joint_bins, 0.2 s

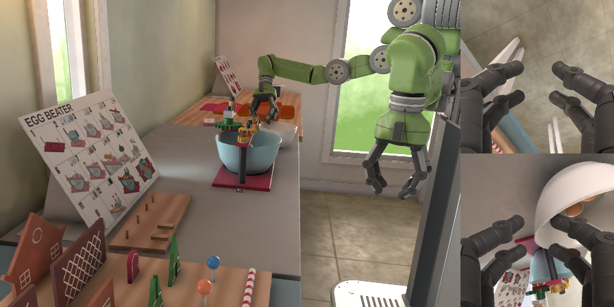R joints 23 15 43 39 161 140 -52, 556 -251 917, 0 59 -81, -96 24 17, 26, tips 19 -21 146, 18 22 147, -18 21 146, -18 -20 146. L joints 66 -23 86 53 113 156 23, 243 554 984, 0 0 -100, -91 41 0, 29, tips 19 22 147, 18 -22 147, -18 -22 147, -18 22 146. Torso joints 750. Base. Camera 451 1303 1269, 14 -94 -31, -99 -16 3

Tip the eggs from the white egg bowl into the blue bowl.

124 127 120 131 136 116 137 52 128 128 128 128 127 128 128 128 128 128 128 128 128 128 128 128 128 128 128 58 128 128 128 128 128 128 128 128 128 128 128 128 128 128 128 128
